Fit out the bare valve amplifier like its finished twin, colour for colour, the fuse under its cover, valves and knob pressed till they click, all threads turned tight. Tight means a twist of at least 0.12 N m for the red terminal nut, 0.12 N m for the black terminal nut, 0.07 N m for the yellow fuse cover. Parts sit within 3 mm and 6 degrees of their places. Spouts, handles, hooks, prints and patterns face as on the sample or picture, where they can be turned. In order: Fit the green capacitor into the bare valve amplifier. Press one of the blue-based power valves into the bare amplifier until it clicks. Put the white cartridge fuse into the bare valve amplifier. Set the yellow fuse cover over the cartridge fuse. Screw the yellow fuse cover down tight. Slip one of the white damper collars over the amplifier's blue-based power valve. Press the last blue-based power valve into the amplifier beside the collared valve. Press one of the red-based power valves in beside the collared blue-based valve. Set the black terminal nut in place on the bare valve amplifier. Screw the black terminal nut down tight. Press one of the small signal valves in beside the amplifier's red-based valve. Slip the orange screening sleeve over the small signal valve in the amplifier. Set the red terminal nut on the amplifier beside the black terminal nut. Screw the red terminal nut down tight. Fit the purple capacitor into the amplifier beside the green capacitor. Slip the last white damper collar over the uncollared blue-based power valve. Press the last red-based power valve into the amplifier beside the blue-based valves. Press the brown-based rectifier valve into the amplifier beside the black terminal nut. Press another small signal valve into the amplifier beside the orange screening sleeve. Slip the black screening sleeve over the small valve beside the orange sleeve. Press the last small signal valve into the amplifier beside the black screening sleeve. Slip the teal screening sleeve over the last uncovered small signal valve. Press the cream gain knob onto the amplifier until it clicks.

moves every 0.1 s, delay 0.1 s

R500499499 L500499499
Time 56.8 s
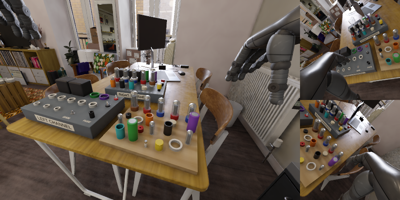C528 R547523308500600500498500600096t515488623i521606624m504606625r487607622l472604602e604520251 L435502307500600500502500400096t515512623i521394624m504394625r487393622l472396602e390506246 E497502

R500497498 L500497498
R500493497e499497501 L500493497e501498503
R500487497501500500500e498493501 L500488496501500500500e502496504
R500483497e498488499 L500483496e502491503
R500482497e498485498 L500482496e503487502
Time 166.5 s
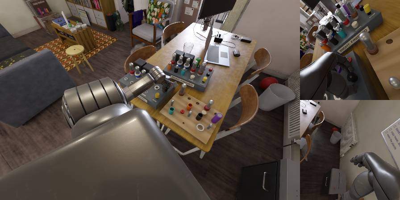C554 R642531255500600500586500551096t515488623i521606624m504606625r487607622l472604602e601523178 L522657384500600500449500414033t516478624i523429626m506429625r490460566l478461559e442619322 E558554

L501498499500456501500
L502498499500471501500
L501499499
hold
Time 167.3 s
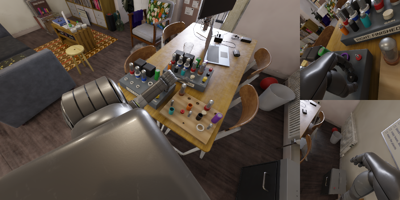C554 R642531255500600500586500551096t515488623i521606624m504606625r487607622l472604602e601523178 L522657384500600500497500400023t515472625i524434626m506434625r490460566l478461559e459627314 E558554

Lt500500499i500503500m500501500
Lt501489496i499505498m500506497r500500499l501500499
Lt502477492i499509496m500511495r500500497l501500497
Lt503474490i498511496m500513494
Lt502479493i499508497m499511495r500500497l501500497
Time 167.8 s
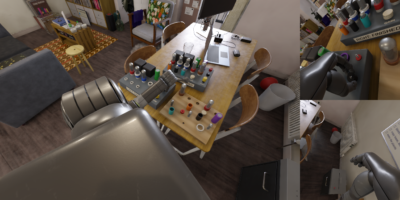C554 R642531255500600500586500551096t515488623i521606624m504606625r487607622l472604602e601523178 L522658384499600500497500400018t515470624i524437625m506436625r490460564l479461557e459627314 E558554

Lr500500497
Lr500500497l500500498
Lr500500497l500500498
hold
Lr500499497l500499498
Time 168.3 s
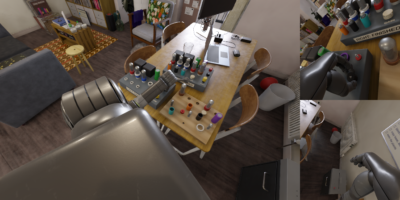C554 R642531255500600500586500551096t515488623i521606624m504606625r487607622l472604602e601523178 L522658384499600500497500400017t516469624i524437625m505437625r490460560l479461554e459627314 E558554

hold
hold
L500498500i498509498r499499499l500499499
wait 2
L499498500500518500500r500499499l500499499
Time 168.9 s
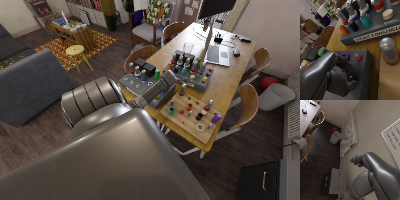C554 R642531255500600500586500551096t515488623i521606624m504606625r487607622l472604602e601523178 L522657384500600500497499400017t515469624i523437625m505437625r490458557l478459552e459627314 E558554

L499498500500536500500
L499498500500545499500
L499498500500546499500t501476491i499510496m501511495r500499499
L500498500500547499500t500474490i499512496m500512495
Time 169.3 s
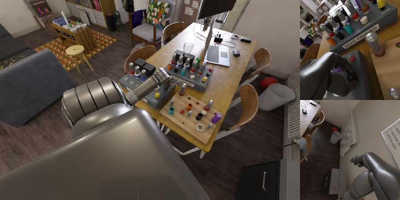C554 R642531255500600500586500551096t515488623i521606624m504606625r487607622l472604602e601523178 L522657384499600500453499412017t517470624i523437625m505437625r490458556l478458551e448623318 E558554

L500498499500547499500t499471488i499514495m500513494
L500498499500547499500
L500498499500544499500i498514495
L501498499500528499500t493472488
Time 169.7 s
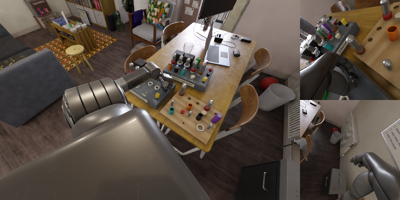C554 R642530255500600500586500551096t515488623i521606624m504606625r487607622l472604602e601523177 L522658384499600500409499459015t523468624i524437625m505439624r490457556l478458551e436609331 E558554

L501497498500512499500
Lt489473489m501509496
Lt488474489
Lt487475490
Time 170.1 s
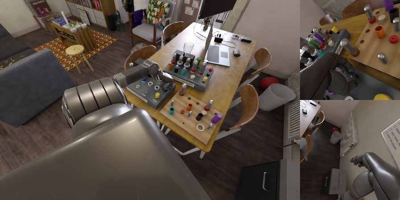C554 R642531254500600500586500551096t515488623i521606624m504606625r487607622l472604602e601523177 L522657384500600500403500474014t524468624i524436625m505440624r490457556l478458551e435604335 E558554

L501498498t494487496i499507498m500505498
L500499499t501500500i500501500m500500499
Lt500501500i500499500m500499500
Lt499501500i500498500m500497500
L500498499t498501499m500497500
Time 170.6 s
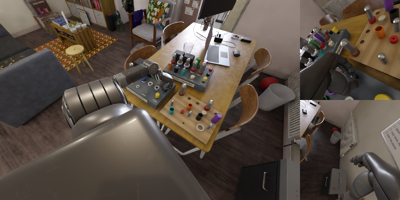C554 R642531254500600500586500551096t515488623i521606624m504606625r487607622l472604602e601523177 L522657384501600500403501475018t526470624i524435625m505440624r490457556l478458551e435604335 E558554

Lt499502500i500497500m500496500
L500492499t495507500i500494500m500491501r500501504l500501503
L500483498t492508501i500496500m501492501r500501503
L507480490t493504501i500499500m501496501r500502507l501502506
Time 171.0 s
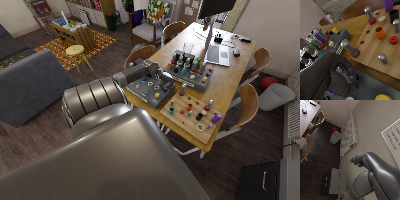C554 R642531255500600500586500551096t515488623i521606624m504606625r487607622l472604602e601523177 L522656384500600500403501475029t522475624i524430625m505432625r490458558l478459552e435604336 E558554

L521484476t495500500l500501503
L532490465500501500500r500500504l500500503
L537495459r500500502l500500502
L538499458500501500500t499500500r500500502
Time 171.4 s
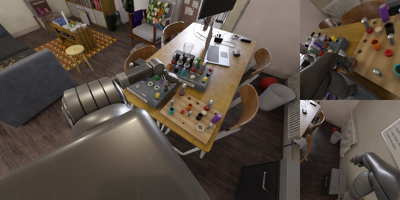C554 R642530255500600500586500551096t515488623i521606624m504606625r487607622l472604602e601523177 L531650375500600500403500476031t516476624i524430625m506430626r490459563l478460557e437605336 E558554

L539501457500501500500
L538501458500502500500r500500502l501500501
L538502458
L538502458
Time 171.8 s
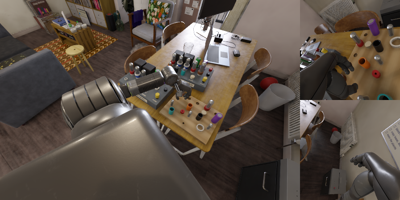C554 R642531255500600500586500551096t515488623i521606624m504606625r487607622l472604602e601523178 L546651357500600500403500477031t515477624i524430625m506430626r490459566l479460559e446612334 E558554

L537502459500501500500l500501501e534520484
L537501458500502500500
L537502458
L537502459500501500500
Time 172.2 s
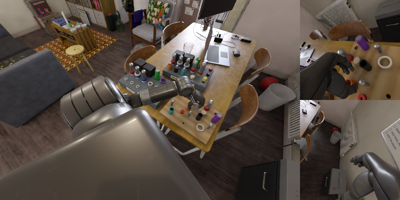C554 R642531255500600500586500551096t515488623i521606624m504606625r487607622l472604602e601523178 L561652340500600500402500479031t515477624i524430625m506430626r490459566l479461560e460619327 E558554

L536502459500501500500
L533501462
L529501467500501499500
L523501475
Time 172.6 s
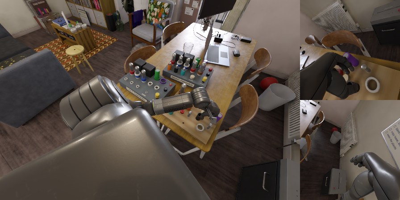C554 R642531255500600500586500551096t515488623i521606624m504606625r487607622l472604602e601523178 L575653324499600500402499480031t515477624i524430625m506430626r490459566l478461560e474624320 E558554

L515501483500501500500
L508500490500501500500
hold
hold
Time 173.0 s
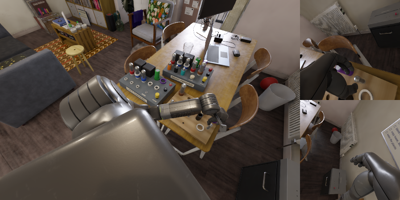C554 R641531255500600500586500551096t515488623i521606624m504606625r487607622l472604602e601523178 L580654318500600500402500482031t515477624i524430625m506430626r490459566l478461560e481625316 E558554

hold
hold
hold
L498499500
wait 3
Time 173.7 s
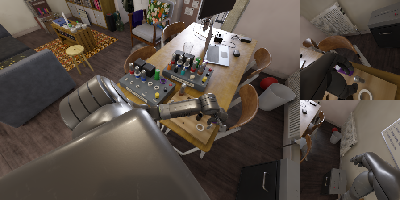C554 R642531255500600500586500551096t515488623i521606624m504606625r487607622l472604602e601523178 L580654318500600500402500482031t515477624i524430625m506430626r490459566l478461560e481625316 E558554

L499507501
L499514501
L499519500
L499519500t500498500i500503500m501503500
L499514500t500492500i500508500m501509500
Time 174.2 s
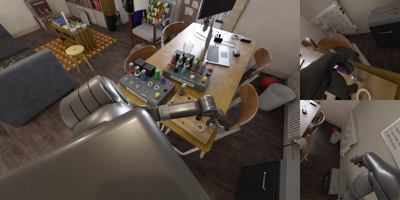C554 R642531255500600500586500551096t515488623i521606624m504606625r487607622l472604602e601523178 L580659318500600500402500482031t515477624i524430625m506430626r490459566l478461560e480626315 E558554

L499508500t500489500i500511500m500511500
Lt500490500i500505500m500506500
Lt500499500i500505500m500504500
Lt501490496i499507497m500507496r500500498l500500499
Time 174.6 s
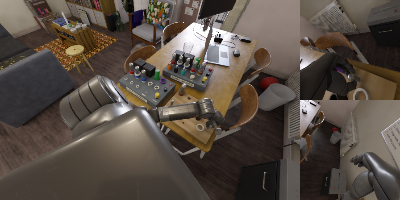C554 R642531255500600500586500551096t515488623i521606624m504606625r487607622l472604602e601523178 L580663318500600500402500482015t515469625i524438626m506439626r490459566l478461560e479626314 E558554

L498501500t502477491i497513495m499513494r500500497l501500497
Lt503470487i497514494m499514493r500500497
L499498500t504469486i497514494m499514493r500500497l501499497
L498489500t504469485i497515493m499515492r500500497
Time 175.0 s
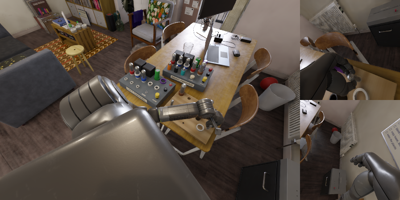C554 R642531255500600500586500551096t515488623i521606624m504606625r487607622l472604602e601523178 L580663318500600500402500482012t515468624i523440625m506441625r490459564l479461557e479626314 E558554

L497477501t504470486i497516494r500500497l500500498
L492463505t503471487r500500497l500500498
L485454511
L473456519t503473489i498516494m499514493r500499497l500499498
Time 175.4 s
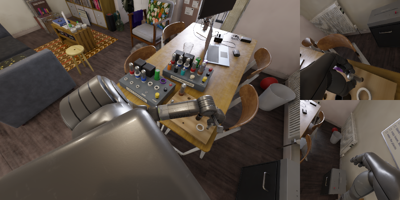C554 R641531255500600500586500551096t515488623i521606624m504606625r487607622l472604602e601523178 L579656319500600500402500482012t515466623i523439625m507440625r490460560l479460554e479625316 E558554

L464465524t503475489i498515494l500499498
L456476529t503476490i498514494m499513493l500499498
L454484531499499500500t502477491i497513495m499512494r499499498
L452490533500498500500t502478491i497512495l500499499
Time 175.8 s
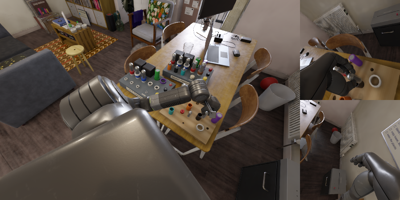C554 R641531255500600500586500551096t515488623i521606624m504606625r487607622l472604602e601523178 L566641328500600500402500482011t515467623i525440625m507440625r490459557l478459552e470622325 E558554

L452493533500498500500r500499499
L452495532500498501500e453485507
L451495533500497501500t503475490i497514495m499513494r500499500
L451495533500497500500t503474489m499514493
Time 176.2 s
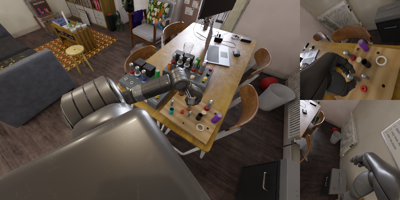C554 R642531255500600500586500551096t515488623i521606624m504606625r487607622l472604602e601523178 L548638342500600500402500479012t515467623i524440625m506441625r490458556l478458551e451616330 E558554

L451496533500497500500
L452496532500496500500
L452495533500495501500e464484492
L452495532500495501500
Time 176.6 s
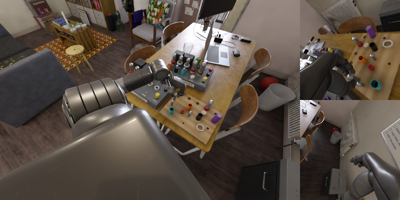C554 R642531255500600500586500551096t515488623i521606624m504606625r487607622l472604602e601523177 L528637356501600500403500474011t515467623i524440625m506441625r490457556l478458551e432608330 E558554

L452496532500495501500
L453496532500495500500
L453495533500494500500
L452495533500493501500
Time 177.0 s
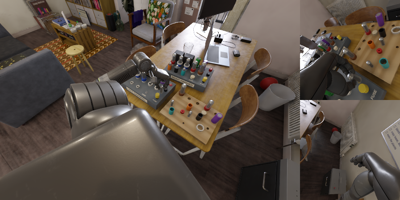C554 R642531255500600500586500551096t515488623i521606624m504606625r487607622l472604602e601523178 L509635369500600500405500468011t515467623i524440625m506441625r490457556l478458551e421603326 E558554

L452495533500493501500
L452495533501493501500
L453495532501492500500
L452496532500492501500
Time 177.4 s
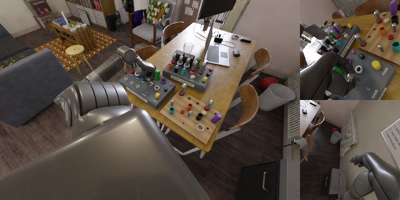C554 R642531255500600500586500551096t515488623i521606624m504606625r487607622l472604602e601523178 L490633384500600500409500459011t515467623i524440625m506441625r490457556l478458551e415600322 E558554

L452496532500491501500
L452496533500491501500
L453498532500491500500
L454503532501490500500
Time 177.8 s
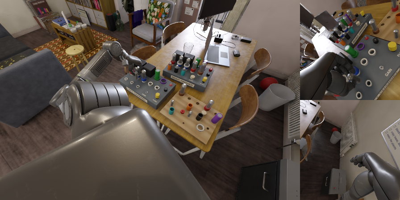C554 R642531255500600500586500551096t515488623i521606624m504606625r487607622l472604602e601523177 L471632397500600499415500448011t515467623i524440625m506441625r490457556l478458551e413598321 E558554

L457510530501490501500
L465519524500492501500
L473526518500494501500t502475490i498515494m500513494
L485526510
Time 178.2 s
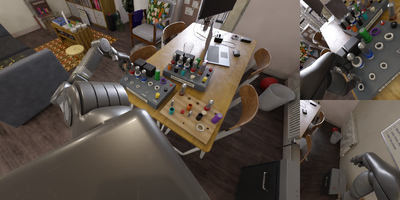C554 R642531254500600500586500551096t515488623i521606624m504606625r487607622l472604602e602523177 L454636410500600499422500437011t515467623i524440625m506441625r490457556l478458551e414597324 E558554

L494520504501498501500
L500512500
L501506499
hold
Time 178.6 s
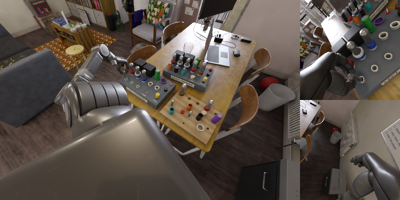C554 R642531254500600500586500551096t515488623i521606624m504606625r487607622l472604602e602523177 L450645413500600500424499435011t514467623i525441625m507440625r490457556l478458551e415599324 E558554

Lt503476491i496513495
hold
hold
hold
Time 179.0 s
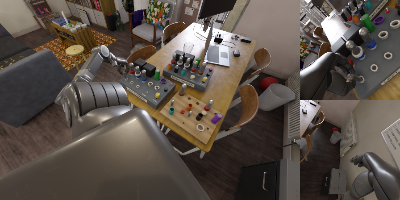C554 R642531254500600500586500551096t515488623i521606624m504606625r487607622l472604602e601523177 L450646413500600500424500435012t514467623i524440625m507440625r490457556l478458551e416599324 E558554

hold
L502498498
hold
hold
hold
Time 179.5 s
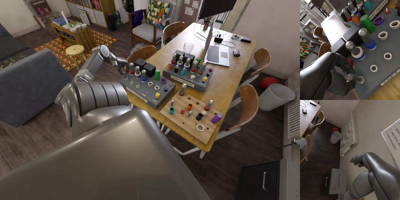C554 R642531254500600500586500551096t515488623i521606624m504606625r487607622l472604602e601523177 L450646413500600500424500435012t514467624i523440625m507441625r490457556l478458551e415599324 E558554

L502501500501500500500
L503503501502500500500
L503505501t504476491m499512494
L501505500
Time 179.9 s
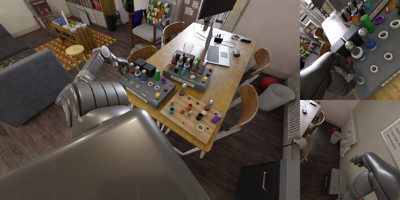C554 R642531254500600500586500551096t515488623i521606624m504606625r487607622l472604602e601523177 L451647413500600501424501435012t514467624i523440625m507441625r490457556l478458551e416600323 E558554

L500503499
L500502499
L500504499t504475490m499513494
L500508498
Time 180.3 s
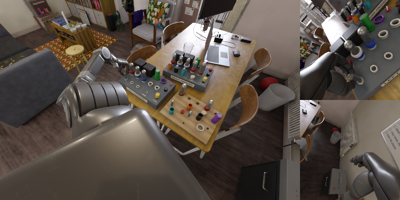C554 R642531254500600500586500551096t515488623i521606624m504606625r487607622l472604602e601523178 L451648413500600502424501435012t514467623i523440625m506441625r490457556l478458551e416600323 E558554

L499511498
L499513498t504474489i498515494m500513493
L499513498
L498516497t504473488
